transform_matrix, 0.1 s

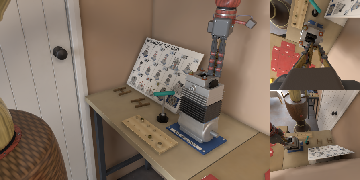R 705 -284 283, 0 1 -100, 99 11 0, 19. Base. Camera -58 -507 562, 71 54 -44, 61 -79 0
matrix: -0.114 0.994 -0.003 0.705 0.993 0.114 0.007 -0.284 0.007 -0.002 -1.000 0.283; gripper: 0.019
base: 0.000 0.000 0.000

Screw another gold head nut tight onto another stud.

matrix: -0.399 0.917 -0.006 0.705 0.917 0.399 0.007 -0.285 0.009 -0.003 -1.000 0.283; gripper: 0.007
